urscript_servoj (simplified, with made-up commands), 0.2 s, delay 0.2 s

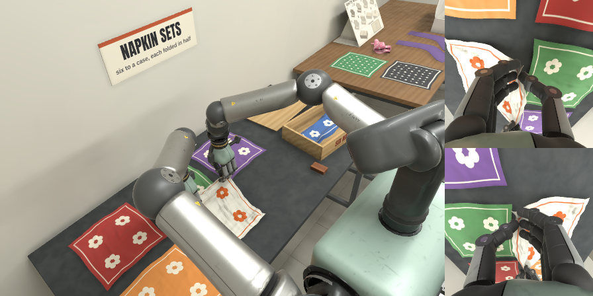R joints 113 7 -127 68 -67 33 -33, 645 -97 106, 0 0 -100, -100 -6 0, 0, tips 0 -9 144, 23 6 146, 0 8 146, -23 6 146. L joints 114 9 -127 74 -64 31 -21, 630 90 100, 1 0 -100, 100 8 1, 0, tips 0 8 144, 23 -6 146, 0 -10 146, -23 -6 145. Torso joints 651. Base. Camera -4 435 934, 59 -49 -64, -69 -72 -9
right: servoj([1.9659, 0.1302, -2.2109, 1.1857, -1.1627, 0.5716, -0.5834])
right: rq_move(255)
right: set_thumb([0.000, -0.009, 0.144])
right: set_index([0.023, 0.006, 0.146])
right: set_middle([0.000, 0.008, 0.146])
right: set_ring([-0.023, 0.006, 0.146])
left: servoj([1.9868, 0.1561, -2.2079, 1.2930, -1.1165, 0.5334, -0.3599])
left: rq_move(255)
left: set_thumb([0.000, 0.008, 0.144])
left: set_index([0.023, -0.006, 0.146])
left: set_middle([0.000, -0.010, 0.146])
left: set_ring([-0.023, -0.006, 0.145])
set_torso([0.651])
set_base([0.000, 0.000, 0.0000])

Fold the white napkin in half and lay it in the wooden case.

right: servoj([2.0545, 0.1328, -2.1930, 1.1974, -1.2306, 0.6353, -0.6083])
right: set_thumb([0.000, -0.004, 0.143])
right: set_index([0.023, 0.006, 0.145])
right: set_middle([0.000, 0.003, 0.144])
right: set_ring([-0.023, 0.006, 0.145])
left: servoj([2.0713, 0.1562, -2.1878, 1.2920, -1.1824, 0.6086, -0.3907])
left: set_thumb([0.000, 0.004, 0.142])
left: set_index([0.023, -0.006, 0.145])
left: set_middle([0.000, -0.001, 0.142])
set_base([0.000, 0.000, 0.0003])
